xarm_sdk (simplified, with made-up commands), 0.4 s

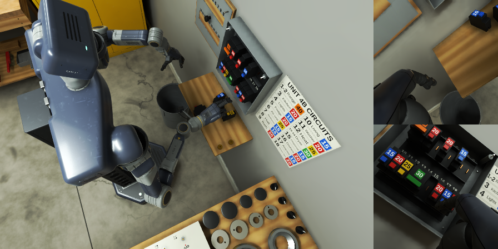R 543 -96 1050, 81 8 -58, 58 5 81, 96, tips 15 -12 123, 24 106 124, 6 107 125, -10 40 65, -21 39 59. L 431 258 1027, -21 0 -98, -98 3 21, 96, tips 15 12 123, 23 -104 125, 6 -106 125, -10 -40 66, -22 -39 59. Base. Camera 141 -443 1989, 20 34 -92, 90 -44 3
right.set_servo_cartesian([542.7, -95.8, 1050.5, 125.5, -0.3, 95.1])
right.set_gripper_position(850)
right.move_thumb(15.2, -12.3, 122.6)
right.move_index(24.2, 105.5, 124.4)
right.move_middle(6.3, 106.7, 124.9)
right.move_ring(-9.8, 40.3, 65.4)
right.move_little(-21.1, 39.4, 59.1)
left.set_servo_cartesian([430.5, 258.3, 1027.1, 167.9, -0.1, -91.7])
left.set_gripper_position(850)
left.move_thumb(15.1, 12.3, 123.0)
left.move_index(23.4, -104.3, 124.8)
left.move_middle(6.2, -106.3, 125.1)
left.move_ring(-10.0, -40.2, 65.8)
left.move_little(-21.7, -39.3, 59.2)
base.move(0.0, 0.0, 0.0)

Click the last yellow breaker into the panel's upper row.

right.set_servo_cartesian([553.9, -96.6, 1011.9, 141.8, -0.5, 92.2])
right.move_thumb(15.3, -12.3, 122.7)
right.move_index(24.2, 105.5, 124.6)
right.move_middle(7.0, 106.6, 125.5)
right.move_ring(-9.9, 40.2, 65.4)
right.move_little(-21.2, 38.6, 59.7)
left.set_servo_cartesian([430.8, 258.4, 1027.0, 167.9, -0.1, -91.7])
left.move_thumb(15.3, 12.4, 122.7)
left.move_index(23.4, -106.3, 124.5)
left.move_middle(6.1, -106.8, 124.9)
left.move_ring(-10.0, -40.2, 65.9)
left.move_little(-21.4, -39.3, 59.3)
base.move(-0.2, 0.0, 0.0)
